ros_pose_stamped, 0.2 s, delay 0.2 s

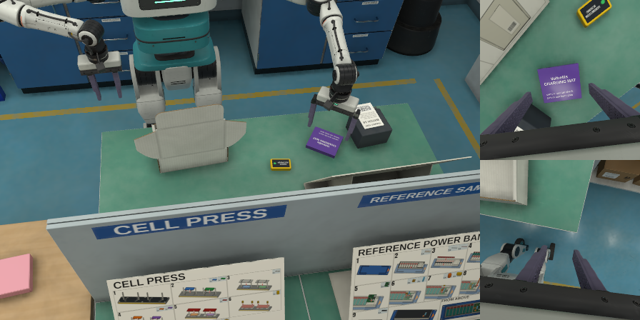R 312 -247 152, 0 0 -100, 1 -100 0, 58. L 528 493 76, 0 0 -100, -60 -80 0, 128. Base. Camera 1465 -45 1272, -58 14 -81, 19 98 3
right_pose: {position: {x: 0.3124, y: -0.2469, z: 0.1515}, orientation: {x: -1.000, y: -0.004, z: 0.000, w: 0.002}}
right_gripper: {position: 0.0583}
left_pose: {position: {x: 0.5284, y: 0.4927, z: 0.0761}, orientation: {x: -0.949, y: 0.315, z: -0.001, w: 0.000}}
left_gripper: {position: 0.1280}
base: {forward: 0.0000, left: 0.0000, turn_left: 0.000}

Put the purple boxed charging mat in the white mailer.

left_pose: {position: {x: 0.5291, y: 0.4921, z: 0.0670}, orientation: {x: -0.949, y: 0.315, z: -0.001, w: 0.000}}
